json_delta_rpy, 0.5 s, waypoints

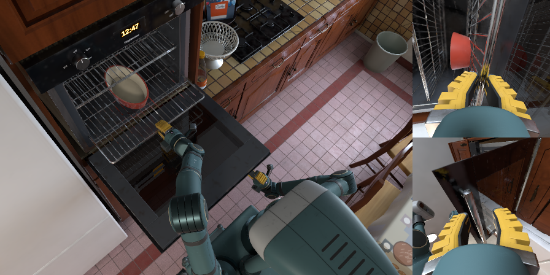R 277 -300 983, 57 34 74, 79 0 -61, 40. L 623 -65 1201, 97 0 -25, -25 0 -97, 10. Camera 114 283 2302, 29 -37 -89, -68 -73 8

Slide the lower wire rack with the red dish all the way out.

{"right": {"position": {"x": -0.4, "y": 0.2, "z": 0.1}, "grip": 0.45}, "left": {"position": {"x": -76.8, "y": 1.1, "z": 0.0}, "rotation": {"roll": 0.0, "pitch": 0.6, "yaw": 0.1}, "grip": 0.05}}
